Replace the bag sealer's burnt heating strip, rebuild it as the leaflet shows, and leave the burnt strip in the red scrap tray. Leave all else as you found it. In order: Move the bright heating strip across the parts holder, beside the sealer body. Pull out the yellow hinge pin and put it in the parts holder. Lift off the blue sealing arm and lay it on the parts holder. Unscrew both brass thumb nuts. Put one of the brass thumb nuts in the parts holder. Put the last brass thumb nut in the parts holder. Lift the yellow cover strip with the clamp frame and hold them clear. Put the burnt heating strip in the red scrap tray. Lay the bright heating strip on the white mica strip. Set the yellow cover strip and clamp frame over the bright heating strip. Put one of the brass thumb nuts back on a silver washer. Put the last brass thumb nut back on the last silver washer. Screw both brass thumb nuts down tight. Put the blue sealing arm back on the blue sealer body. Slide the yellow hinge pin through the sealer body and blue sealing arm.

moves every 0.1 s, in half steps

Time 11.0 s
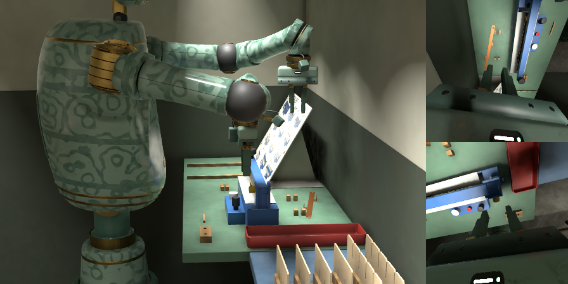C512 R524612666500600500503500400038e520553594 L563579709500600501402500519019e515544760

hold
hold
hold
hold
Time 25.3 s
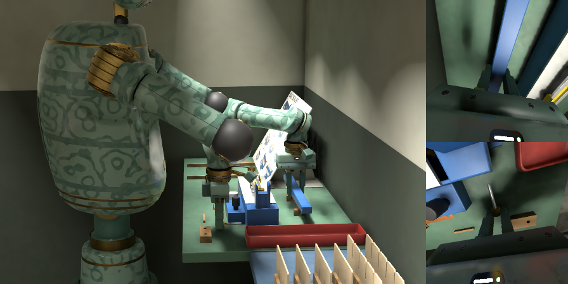C512 R506648663500600500503500400016e513574593 L563642711500600500400500497025e504582755

R499502499 L499508501
R500506500 L499508501
R500508500 L499510501
R500508500 L499510499
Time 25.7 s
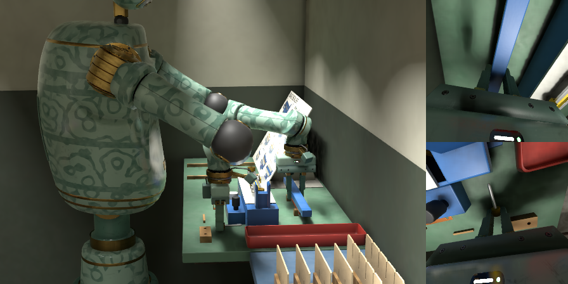C512 R507649663500600500503500400016e513575593 L563645711500600500400500497025e504582754

R499508501 L499508499
R499508501 L497508500
R500506500 L499504501
hold
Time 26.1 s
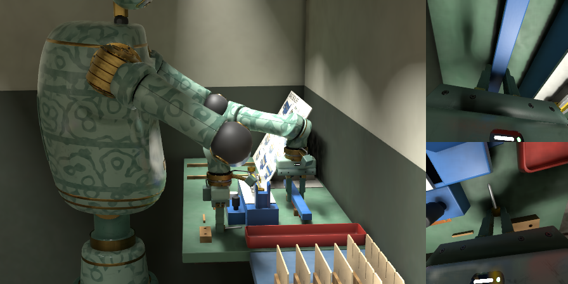C512 R507651663500600500503500400016e512576594 L563646711500600500400500497025e504583753

R499500499
hold
hold
R497500500500500500514 L497500500500500500515
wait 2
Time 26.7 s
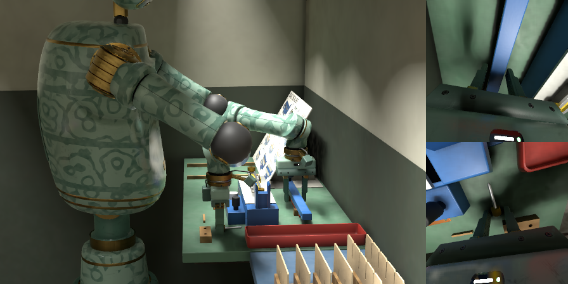C512 R507651663500600500503500400030e512576594 L562646711500600500400500497040e504583753

R500500500
R500488500 L500488500
R501468501 L500468500
R503452506500522500500 L497446503500514500500
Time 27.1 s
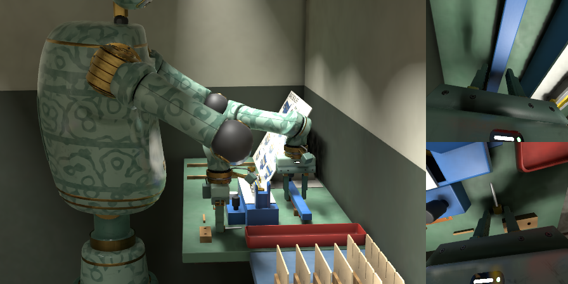C512 R507648663500600500503500400030e513574593 L563643711500600500400500497040e504582754

R506448513500558500500 L490430509500540500500
R508454517500586500503e507490507 L481430515499566501496
R509462519500600500500e511486515 L475442523500588503500
R510464520500606500500e513484518 L472454525501602501500
